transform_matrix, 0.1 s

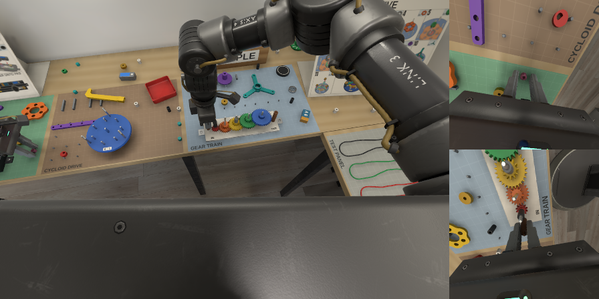R 474 52 59, 1 0 -100, -99 -15 -1, 12. L 400 645 14, 0 0 -100, -99 -15 0, 24. Base. Camera 109 -1 630, 42 0 -91, -1 -100 0
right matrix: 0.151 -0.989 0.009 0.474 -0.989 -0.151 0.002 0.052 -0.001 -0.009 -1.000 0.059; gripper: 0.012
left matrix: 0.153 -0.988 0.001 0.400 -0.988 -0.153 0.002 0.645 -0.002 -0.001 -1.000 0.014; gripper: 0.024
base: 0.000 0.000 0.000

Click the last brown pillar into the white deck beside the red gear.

right matrix: 0.152 -0.988 0.004 0.474 -0.988 -0.152 0.002 0.052 -0.002 -0.004 -1.000 0.057; gripper: 0.000
left matrix: 0.153 -0.988 -0.001 0.401 -0.988 -0.153 0.002 0.646 -0.002 0.000 -1.000 0.013
